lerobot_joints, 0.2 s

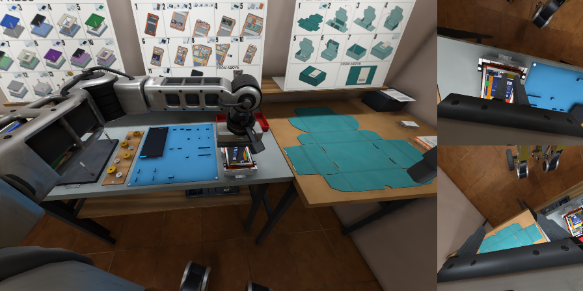R joints 121 69 -86 126 -60 109 -117, 295 -260 246, 0 0 -100, 0 100 0, 110. L joints 84 23 -88 99 -95 92 -85, 420 52 50, 0 3 -100, -34 94 3, 13. Torso joints 355. Base. Head 15 45. Camera 118 21 407, 68 18 -71, 26 -97 0
{"right_j1.pos": 121.5, "right_j2.pos": 68.7, "right_j3.pos": -86.4, "right_j4.pos": 126.3, "right_j5.pos": -60.1, "right_j6.pos": 108.8, "right_j7.pos": -116.9, "right_grip.pos": 100, "left_j1.pos": 84.4, "left_j2.pos": 23.0, "left_j3.pos": -88.2, "left_j4.pos": 98.7, "left_j5.pos": -95.3, "left_j6.pos": 92.0, "left_j7.pos": -84.5, "left_grip.pos": 12, "t1.pos": 354.8, "forward.pos": 0.0, "left.pos": 0.0, "turn_left.pos": 0.0, "pan.pos": 15.0, "tilt.pos": 45.0}

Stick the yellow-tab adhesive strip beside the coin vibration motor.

{"right_j1.pos": 121.5, "right_j2.pos": 68.7, "right_j3.pos": -86.4, "right_j4.pos": 126.3, "right_j5.pos": -60.1, "right_j6.pos": 108.8, "right_j7.pos": -116.9, "right_grip.pos": 100, "left_j1.pos": 83.9, "left_j2.pos": 23.3, "left_j3.pos": -88.2, "left_j4.pos": 98.6, "left_j5.pos": -95.4, "left_j6.pos": 91.4, "left_j7.pos": -85.0, "left_grip.pos": 10, "t1.pos": 354.8, "forward.pos": 0.0, "left.pos": 0.0, "turn_left.pos": 0.0, "pan.pos": 15.0, "tilt.pos": 45.0}
